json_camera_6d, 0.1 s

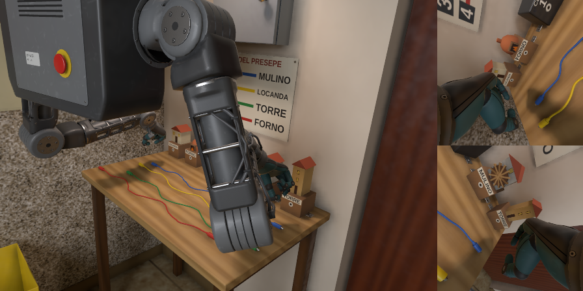R 193 159 941, 38 92 -9, 67 -21 71, 12, tips 17 28 106, 17 66 108, 6 43 75, -10 40 66. L -291 -5 1361, -48 62 62, -68 18 -71, 12, tips 17 -28 107, 18 -66 108, 6 -43 74, -10 -40 67. Base. Camera 1308, 6 -95 -32
{"right": {"position": [0.193, 0.159, 0.941], "rotation": [-0.637, 0.332, 0.696, 0.669, -0.211, 0.713], "gripper": 0.012, "thumb": [0.017, 0.028, 0.106], "index": [0.017, 0.066, 0.108], "middle": [0.006, 0.043, 0.075], "ring": [-0.010, 0.040, 0.066]}, "left": {"position": [-0.291, -0.005, 1.361], "rotation": [0.551, 0.763, -0.338, -0.684, 0.181, -0.706], "gripper": 0.012, "thumb": [0.017, -0.028, 0.107], "index": [0.018, -0.066, 0.108], "middle": [0.006, -0.043, 0.074], "ring": [-0.010, -0.040, 0.067]}, "base": [0.000, 0.000, 0.000]}

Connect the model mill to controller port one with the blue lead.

{"right": {"position": [0.192, 0.179, 0.948], "rotation": [-0.637, 0.332, 0.696, 0.669, -0.211, 0.713], "gripper": 0.012, "thumb": [0.017, 0.028, 0.106], "index": [0.017, 0.066, 0.108], "middle": [0.006, 0.043, 0.075], "ring": [-0.010, 0.040, 0.066]}, "left": {"position": [-0.293, 0.014, 1.367], "rotation": [0.551, 0.763, -0.338, -0.685, 0.181, -0.706], "gripper": 0.012, "thumb": [0.017, -0.028, 0.107], "index": [0.017, -0.066, 0.108], "middle": [0.006, -0.043, 0.075], "ring": [-0.010, -0.040, 0.067]}, "base": [0.000, 0.000, 0.000]}
